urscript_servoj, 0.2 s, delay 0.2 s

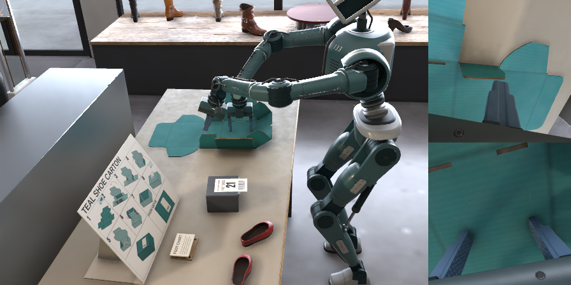R joints 86 9 -111 70 93 -68 -28, 508 -27 15, 0 -1 -100, -100 2 0, 79. L joints 87 20 -98 66 75 -66 -41, 643 119 106, 37 0 -93, 93 -3 37, 0. Torso joints 388. Base. Camera 394 1808 1060, 11 -85 -52, -99 -9 -7
servoj([1.4965, 0.1593, -1.9397, 1.2245, 1.6314, -1.1946, -0.4881]) # right
rq_move(72) # right
servoj([1.5261, 0.3492, -1.7167, 1.1497, 1.3039, -1.1587, -0.7093]) # left
rq_move(255) # left
set_torso([0.388])
set_base([0.000, 0.000, 0.0000])

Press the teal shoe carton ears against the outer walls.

servoj([1.4722, 0.1490, -1.9486, 1.1979, 1.6289, -1.1834, -0.5027]) # right
rq_move(70) # right
servoj([1.5016, 0.2517, -1.6879, 0.9289, 1.3353, -1.1383, -0.8406]) # left
set_torso([0.387])
set_base([0.000, 0.000, 0.0005])
